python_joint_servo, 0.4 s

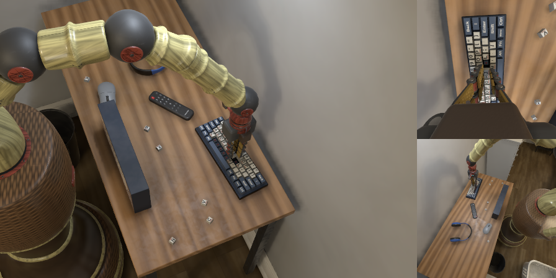R joints -4 44 30 67 0 38 72, 708 51 64, 0 0 -100, -93 -37 0, 15. Torso joints 283. Base. Camera 456 -691 1401, 11 51 -85, 99 -13 5
arm.servo_j([-0.073, 0.776, 0.520, 1.176, 0.000, 0.661, 1.263])
arm.gripper.move(0.015)
torso.move(0.283)
base.move(0.000, 0.000, 0.000)

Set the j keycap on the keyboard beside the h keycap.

arm.servo_j([-0.073, 0.783, 0.521, 1.172, 0.000, 0.657, 1.264])
arm.gripper.move(0.014)
